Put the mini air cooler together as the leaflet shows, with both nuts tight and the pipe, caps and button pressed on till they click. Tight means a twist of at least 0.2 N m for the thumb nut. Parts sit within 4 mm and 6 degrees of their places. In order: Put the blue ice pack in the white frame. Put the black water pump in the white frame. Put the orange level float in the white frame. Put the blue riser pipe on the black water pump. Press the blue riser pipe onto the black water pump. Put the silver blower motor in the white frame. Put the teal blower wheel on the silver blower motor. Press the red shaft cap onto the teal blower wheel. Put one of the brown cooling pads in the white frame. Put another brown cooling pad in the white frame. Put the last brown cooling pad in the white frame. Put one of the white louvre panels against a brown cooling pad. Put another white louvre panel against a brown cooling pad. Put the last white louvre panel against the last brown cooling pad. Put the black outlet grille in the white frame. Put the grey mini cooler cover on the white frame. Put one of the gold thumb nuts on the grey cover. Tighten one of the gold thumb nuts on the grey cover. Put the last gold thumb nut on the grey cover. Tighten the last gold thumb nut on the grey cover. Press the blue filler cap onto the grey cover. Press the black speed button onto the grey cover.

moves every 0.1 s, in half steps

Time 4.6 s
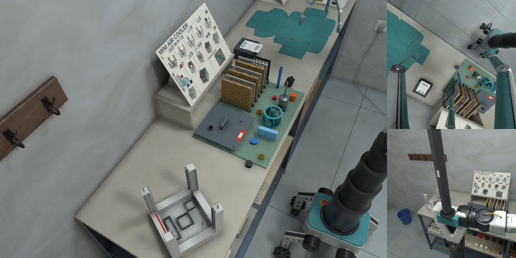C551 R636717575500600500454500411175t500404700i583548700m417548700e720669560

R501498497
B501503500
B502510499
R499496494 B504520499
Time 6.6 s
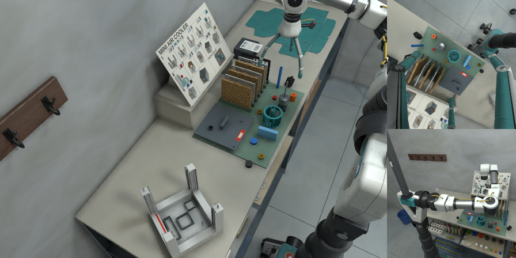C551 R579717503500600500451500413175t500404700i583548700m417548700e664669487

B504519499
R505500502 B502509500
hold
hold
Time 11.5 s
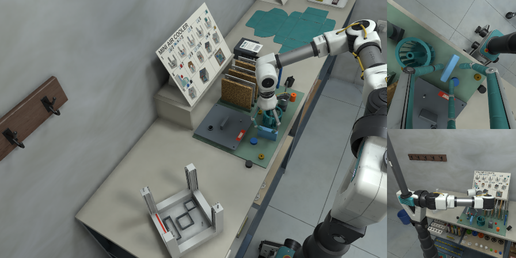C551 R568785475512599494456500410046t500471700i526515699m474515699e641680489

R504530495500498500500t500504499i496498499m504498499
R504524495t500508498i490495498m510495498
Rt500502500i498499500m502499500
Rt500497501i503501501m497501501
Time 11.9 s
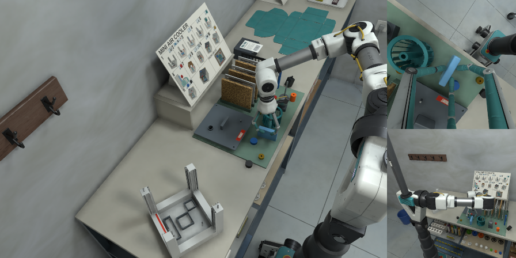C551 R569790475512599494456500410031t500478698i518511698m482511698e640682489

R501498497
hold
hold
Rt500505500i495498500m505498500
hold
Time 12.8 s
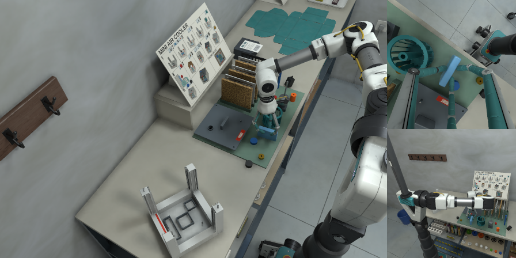C551 R569790475512599494456500410028t500480700i518511699m482511699e640682489

Rt500506499i499498500m501498500
Rt500506499i498497500
Rt500506498i498495500m502496500
Rt500507498i497494500m502495500
Ri497493499m502494500
Rt500508498i497493498
hold
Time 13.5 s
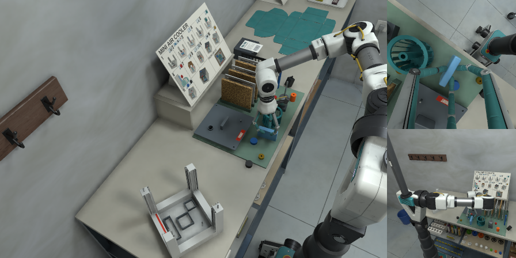C551 R568790475512599494456500410026t500482700i517510700m483510701e640682489

R501496497
R499482498
R496464497
R493448499
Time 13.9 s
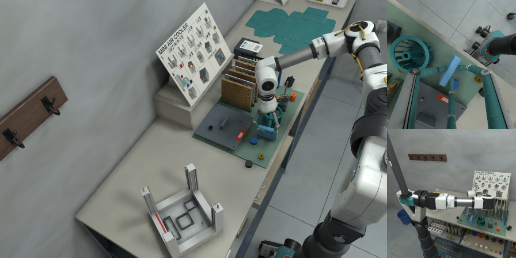C551 R568787475512599494456500410026t500482700i517510700m483510701e641681489

R493438499
R496424500
R496408500
R496390497e520472498
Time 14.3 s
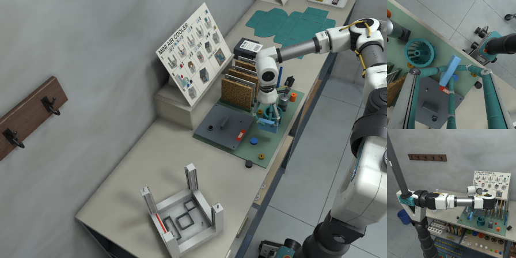C551 R567774476512599494456500410026t500482700i517510700m483510701e643678488

R495378496500498500500e517470498
R490378485500492500500e507470501
R478386473500484500500
R461410453499472503500
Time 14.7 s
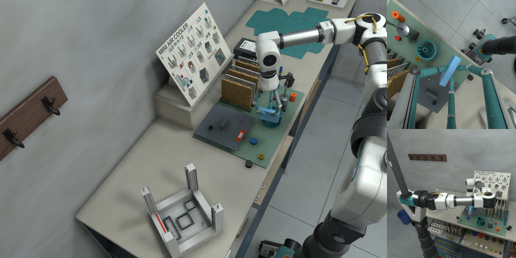C551 R565754473512599495462500408026t500481700i517510700m483510701e644673488

R443432438499460503500
R427454417498448505500
R413470404498438505500
R402478392498430508500e380488502
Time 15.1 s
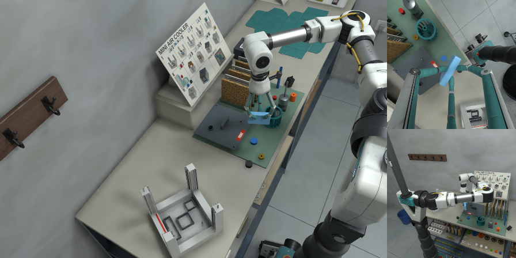C551 R552746460510599497492498400026t500482700i517510700m483510701e631671490

R395480384498426508500e370486496
R390478380499422507500e361486488
R391478377499422507500e357488476
R391480377501422506500e355488466
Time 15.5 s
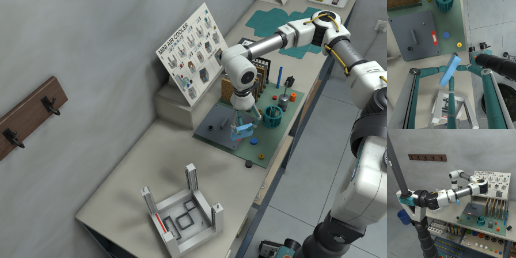C551 R532743440507600501538498407026t500482700i517510700m483510701e605668488

R392480379501422506500e359490455
R392478379501422506500e362488444
R392478379502420504500e366490435
R390480380502420504500e368488422
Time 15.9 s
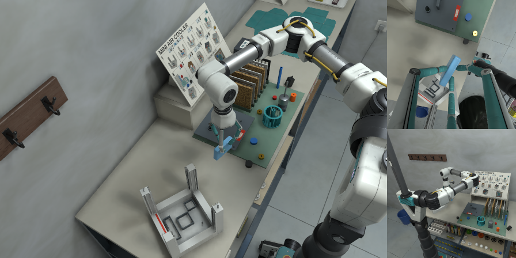C551 R515741423504600503572500430026t500482700i517510700m483510701e579666479

R390478380505420504500
R390480380505422504500
R392480379505422504500
R392480379505422502500
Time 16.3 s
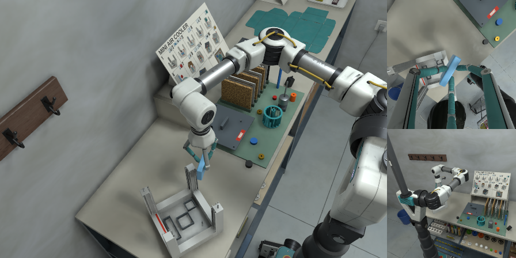C551 R493737400500600507597502476026t500482700i517510700m483510701e557664462

R392480379505420502500
R394480383507422501500
R399480387508426502500
R411486401508434502500
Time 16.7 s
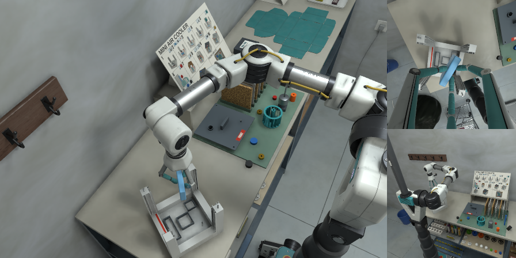C551 R477735383497599510599501517026t500482700i517510700m483510701e540662440

R424496416505444502500
R441520434505456502500
R453542448503466501500
R470554466503478501500
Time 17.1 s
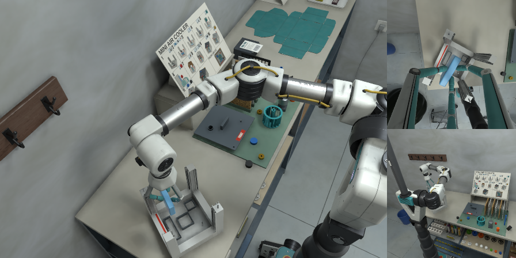C551 R464738370494599512589499547026t500482700i517510700m483510701e533663424

R486552483501488502500
R496536493
hold
hold
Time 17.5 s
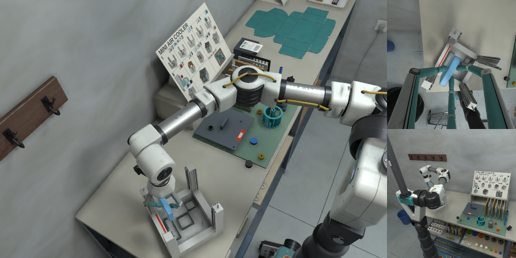C551 R463745369493599512587500550026t500482700i517510700m483510701e532667421

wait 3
R502498499
R502500499
hold
hold
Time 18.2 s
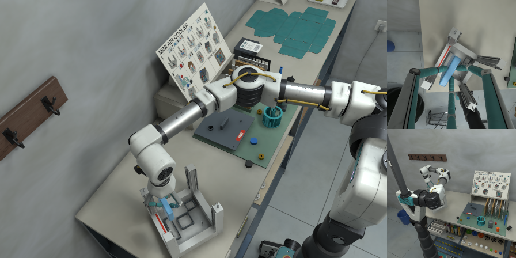C551 R463745369493599512587500549026t500482700i517510700m483510701e532667421

hold
R500518500502500499500
R496542502503500496500
R496576502
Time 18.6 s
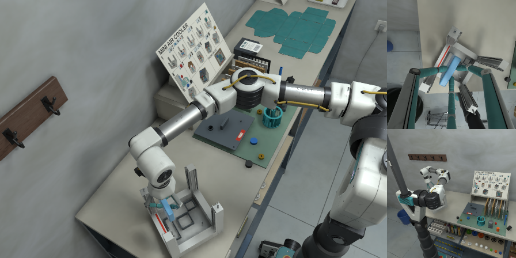C551 R462749370495599513587498549026t500482700i517510700m483510701e532669421

R497600499
R501624497502502499500
R501634497
R502630499
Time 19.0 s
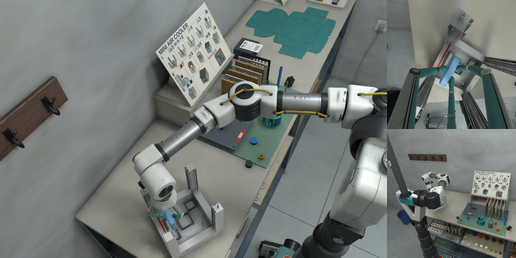C551 R462770370496599514587497549026t500482700i517510700m483510701e531680418

R502616499
R504588498
R501560497
R501532497
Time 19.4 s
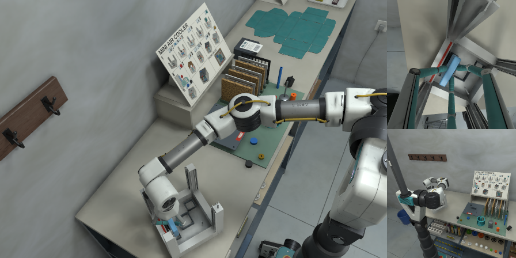C551 R462786370496599514587497549026t500482700i517510700m483510701e532689415

hold
hold
R502498499
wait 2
R503502496
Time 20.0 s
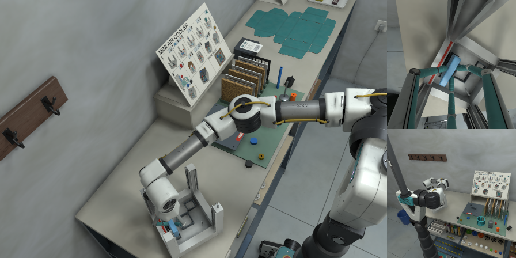C551 R462787370495599514587497549026t500482700i517510700m483510701e532690414

R504506495499500503500
R504508495
R504508498
R502508499
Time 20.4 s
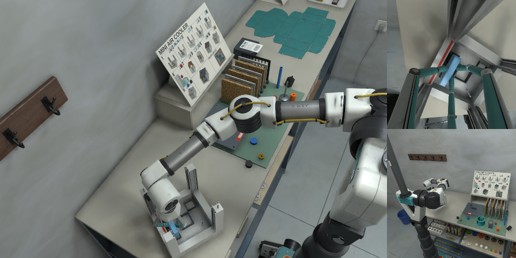C551 R462789369494599513587499549026t500482700i517510700m483510701e532691415

R502510499
R502512499
R502512499
R502508499
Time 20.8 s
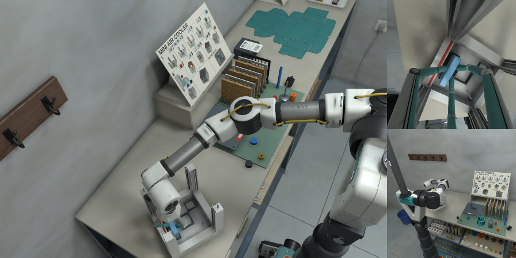C551 R462791370494599513587499549026t500481700i517510700m483510701e532692414

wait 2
R503500496t500501500i500500499m500500499
R503498496t500499500i500500501m499500500
Ri501500500m499500500
Rt500499500i501500500m498500501
Rt500498500i502501500m497501501
Rt500498500i503501500m497501500
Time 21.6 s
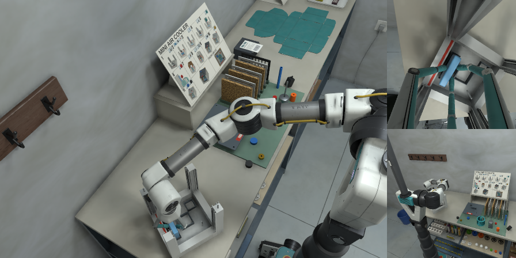C551 R462791369494599513587499549031t500478700i519511700m481511701e532693414

Rt500495499i505503500m495503499
Ri503501500m497502499
Rm498501499
R502494499
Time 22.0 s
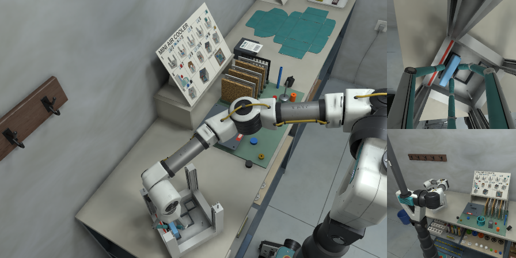C551 R462791369494599513587499549040t500474699i523513700m477513700e532693414

R502474499
R502448499
R503412501
R506386503
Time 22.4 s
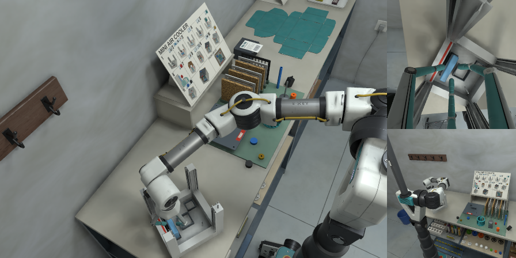C551 R462781370494599513587499549040t500474699i523513700m477513700e532688416

R515362515499498498500
R528356530499496498500
R545364557499494498500
R564384579499494498500t500501500
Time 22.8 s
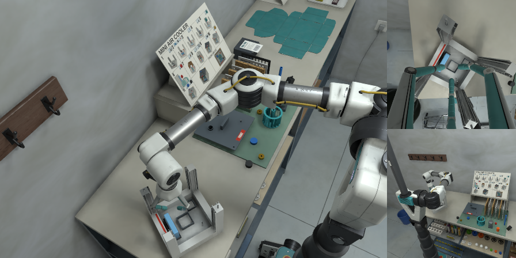C551 R467758376494599513586499551040t500474699i523513700m477513700e534675427

R581414601498492496500
R591444614498490496500
R598470624497490495500
R599486626500490496500
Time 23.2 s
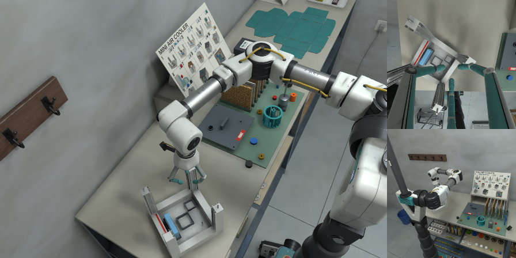C551 R483748396494599511583499556039t500475699i523513700m477513700e546667450

R599496626499490494500
R599500626500488496500
R598500624498488496500
R598500624498490496500
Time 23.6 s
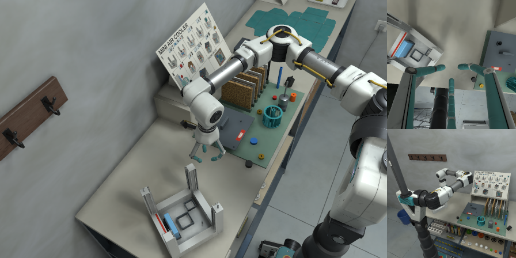C551 R500748418494599509579499561039t500475699i523513700m477513700e565667470

R600498623500490496500e633496584
R601498625500490496500
R599498626500488496500
R599498626498490496500
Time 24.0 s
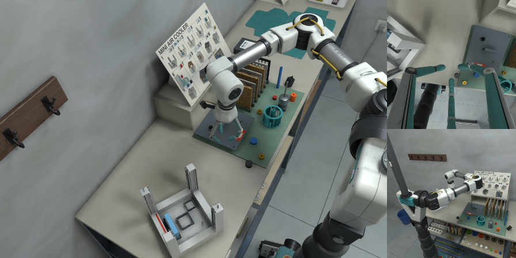C551 R517748440495600508575498566039t500475699i523513700m477513700e589667484

R599498626498490496500
R598498624498490496500e653506532
R598498624500488496500e649502521
R598498624500488496500
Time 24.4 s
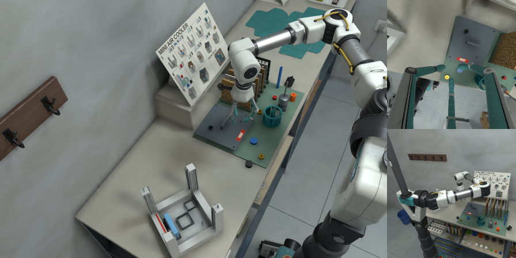C551 R534749462496600507570498571039t500475699i523513700m477513700e616668490

R598498624498488496500
R599498626499490498500
R599498626499490498500
R599498626501490497500
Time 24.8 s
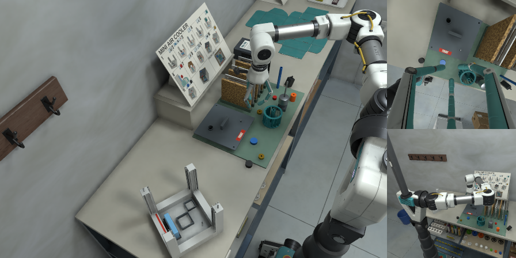C551 R549749482497600505566498575039t500475699i523513700m477513700e639671489

R598496624499490498500
R598498624499490498500
R599498626498488496500
R599498626498488496500
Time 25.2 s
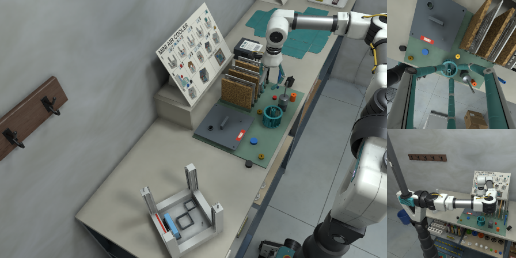C551 R568749506498600503560499580039t500475699i523513700m477513700e655673485

R599496626499488498500
R598498624501490497500
R600498623501490497500
R598498624501490497500
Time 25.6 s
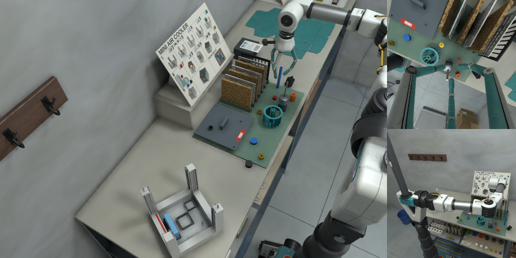C551 R585749528499600502555499583039t500475699i523513700m477513700e663673482

R599502626499488498500
R598510624499488498500
R594530617499490498500
R586554610502490499500e466504517
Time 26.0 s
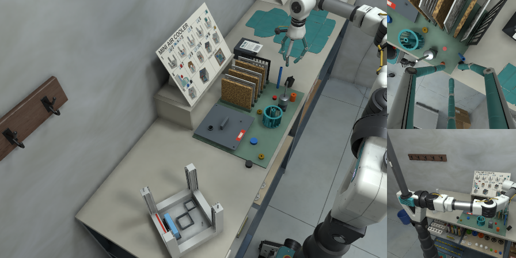C551 R602752550499600499550501587039t500475699i523513700m477513700e663674482

R574588592502492499500e454510521
R558612573502492499500e445516521
R539624547e443526518
R522620527m501500500
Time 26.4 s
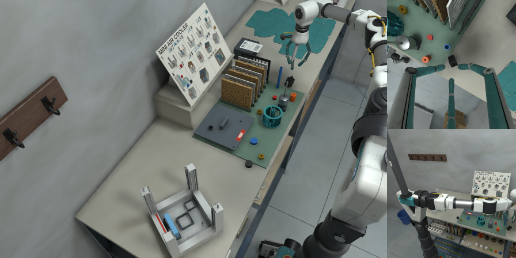C551 R612772562500600499546501589039t500475699i523513700m477513700e655676485

R509596509
R504568500
R502536495
R501514493
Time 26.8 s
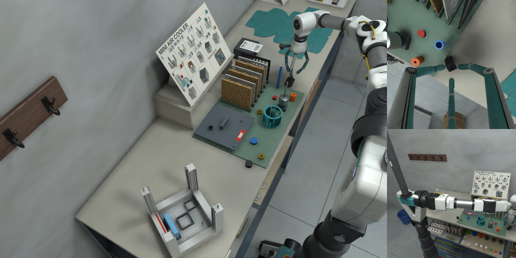C551 R612784564500600500546500589039t500475699i523513700m478513699e650680487

hold
hold
hold
R500496496
Rt500502500i496498499m502498500
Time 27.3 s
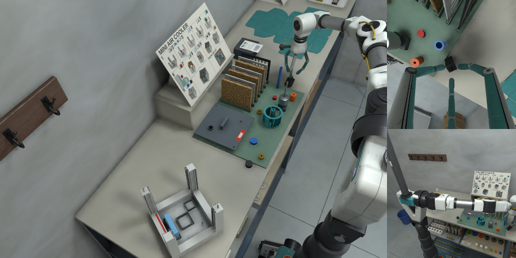C551 R612784564500600500546500589038t500475699i523513700m478513699e651680487

R501502493t500504500i494497499m504497500
R502510492t500504500m504497500
R502516492t500504500i496498500m504497500
R501520493t500504500i496498500m504498500
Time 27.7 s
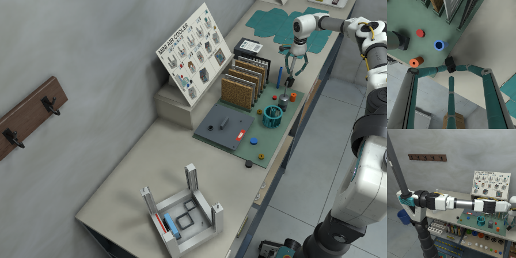C551 R612786563500600500546500589026t500480699i516509699m483509699e650681487

R500520496t500504500m504498500
R499518494t500504500i496498500m504498500
R501512493t500504500i496498500m504498500
R502506495t500504500m504498500
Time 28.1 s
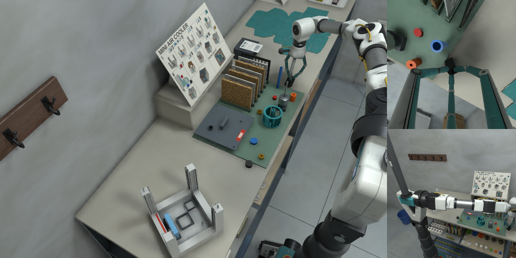C551 R612790563500600500546500589015t500485699i511507699m488507700e649682487

R502502495t500499500i496498500m504498500
R500502496i497498500m504497500
R500502496i497498501m501500500
Ri501500501
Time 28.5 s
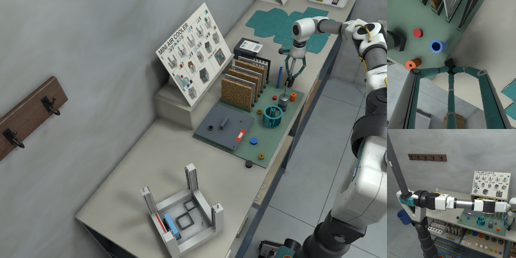C551 R612790563499600500546500589012t500484699i508505699m489505700e649682487

R502502495t500503499i497497498m506497497
Rt500508498i492494496m512494495
Rt500511497i488492495m516492494
hold
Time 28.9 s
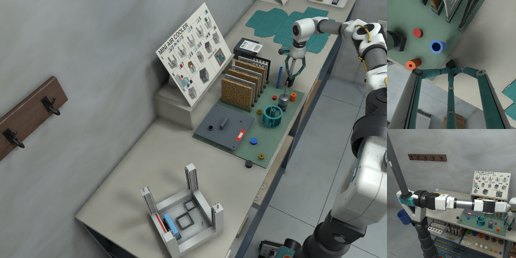C551 R612791563500600500546500589000t500491697i504501697m496500697e648683487

Rt500506498i490496497m511496496
Ri491496497
Rt500497502i503503503m498503502
Rt500499503i500502503m501501503
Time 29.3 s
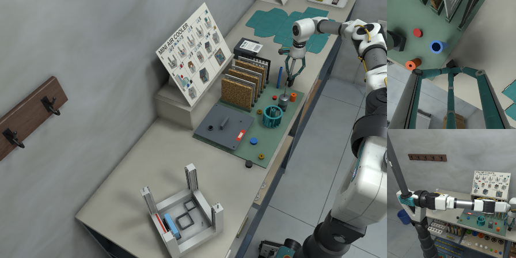C551 R612791563500600500546500589001t500490698i505501698m495501698e648683487

Rt500495502m502501502
Ri497500501
Rt500505498i495499498m505498498
Rt500512497i490496495m510495495
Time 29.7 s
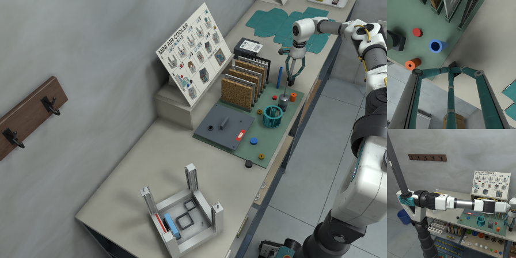C551 R612791563500600500546500589000t500490699i505501699m496501700e648683487

R502492495t500501501i497500500m502500500
R502480495t500503501
Rt500504500m502500500
Rt500506500
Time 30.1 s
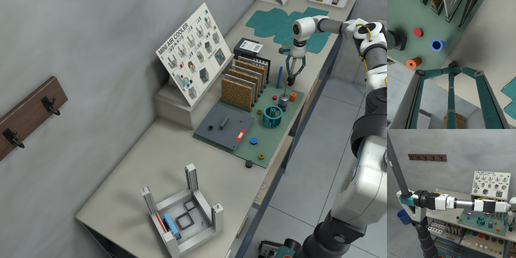C551 R613789563500600500546500589000t500493700i506502701m495502701e649682487

R499492494t500504498i493497497m507497497
Rt500505497i491496496m508495496
Rt500505498
Rm508496497
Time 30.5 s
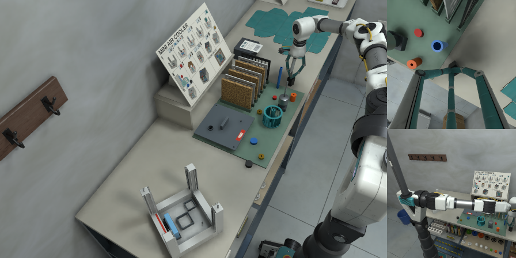C551 R612789563500600500546500589000t500493699i505502700m496502700e649682487

R502492495i492496497
R502482495
R502474495
Rm507496497
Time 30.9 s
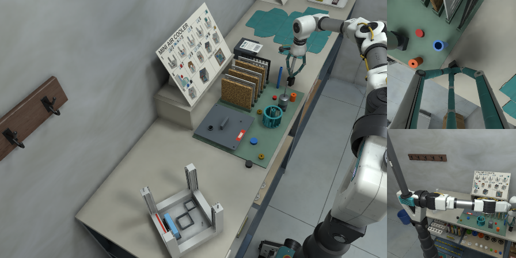C551 R612787563500600500546500589000t500494700i505502700m496502700e650681487

R502486495
Ri493496497
hold
hold
R501490502t500504498i494497497m506496497
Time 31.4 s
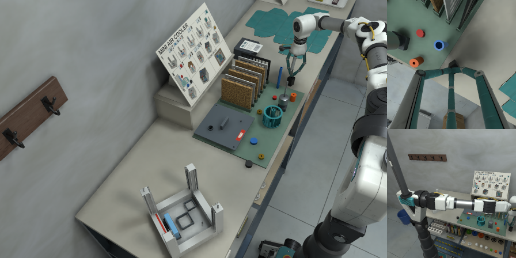C551 R612786563500600500546500589000t500494700i505502700m496502700e650681487

R502484508t500498499i501501498m499500498
R503484510t500488500i511506499m489506499
R502488504t500484500i516509500m484509500
Ri513508501
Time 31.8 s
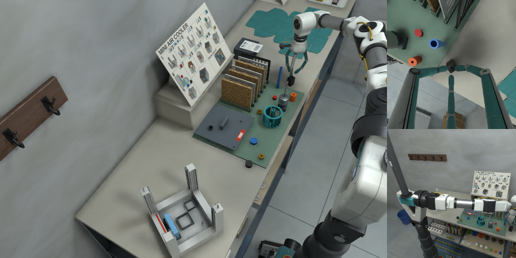C551 R613784565500600500546500589027t500479699i518509699m483509700e649681487

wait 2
Rm500501500
hold
R502498495t500502500i497499500m503499500
R502506495t500504500i495498500m505497500
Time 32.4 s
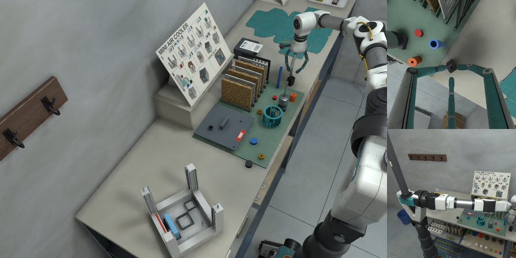C551 R613784565500600500546500589031t500478699i519511700m481511700e649681487

R503516494
R502524495t500504501i495497500m505497500
R503526494t500504501i496497500m505497500
R502520495t500505500i495497500m505497500
